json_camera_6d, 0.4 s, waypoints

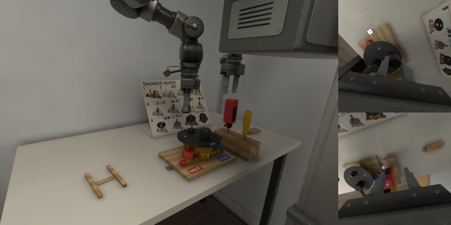R 283 -102 844, -4 96 28, 85 -12 52, 50. L 69 -20 725, -4 95 29, 18 -28 94, 29. Base. Camera 386, 4 -96 -29
{"right": {"position": [0.283, -0.102, 0.844], "rotation": [-0.530, -0.263, 0.806, 0.847, -0.116, 0.519], "gripper": 0.050}, "left": {"position": [0.069, -0.020, 0.725], "rotation": [-0.983, -0.095, 0.159, 0.180, -0.282, 0.942], "gripper": 0.029}, "base": [0.000, 0.000, 0.000]}

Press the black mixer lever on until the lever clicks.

{"right": {"position": [0.289, -0.104, 0.853], "rotation": [-0.529, -0.266, 0.806, 0.848, -0.117, 0.518], "gripper": 0.050}, "left": {"position": [0.095, -0.007, 0.716], "rotation": [-0.983, -0.090, 0.160, 0.179, -0.277, 0.944], "gripper": 0.020}, "base": [0.000, 0.000, 0.000]}
